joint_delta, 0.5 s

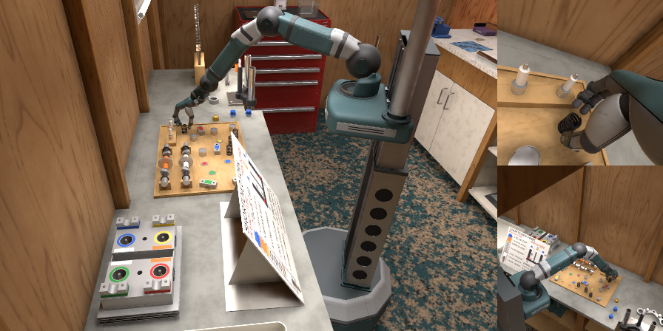R joints 5 68 76 -1 12, 748 -41 52, 3 12 -99, 97 -25 0, 39, tips 15 20 124, 24 74 125, 6 74 125. Torso joints 759. Base. Camera 149 1268 846, 19 -79 -58, -97 -24 2

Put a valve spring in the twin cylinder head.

R500499501500500486t500507500i500491500m500492500
